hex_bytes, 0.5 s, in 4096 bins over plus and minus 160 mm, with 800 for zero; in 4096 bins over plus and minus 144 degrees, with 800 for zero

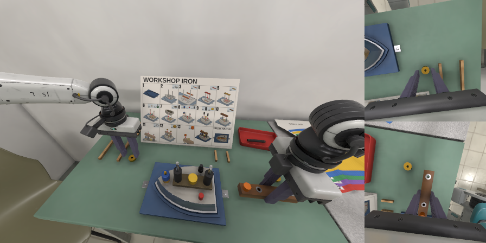R 248 381 145, 0 100 0, -11 0 -99, 29. L -205 400 294, 0 100 -1, -99 0 11, 40. Base. Camera 444, 0 63 78, 100 0 0

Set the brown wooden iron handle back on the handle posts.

76B7E14AC800800800FFF800800800800800800B09800800800
